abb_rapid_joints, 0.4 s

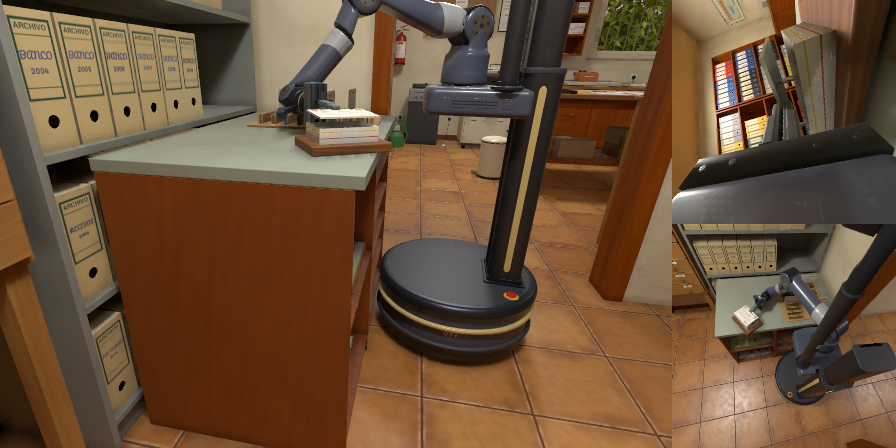R joints -33 85 53 76 99 -49, 362 453 868, -76 65 -5, 4 -4 -100, 3. Torso joints 533. Base. Camera 74 1410 968, 26 -89 -38, -96 -29 1
MoveAbsJ [-33.1,84.8,53.2,75.6,98.5,-49.3], vmax, fine, tool0;
g_MoveTo 3.0;
Set_torso [533.0];
Set_base [0.0,0.0,0.0];

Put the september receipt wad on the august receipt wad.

MoveAbsJ [-33.2,85.1,53.0,74.6,97.2,-49.1], vmax, fine, tool0;
g_MoveTo 0.1;
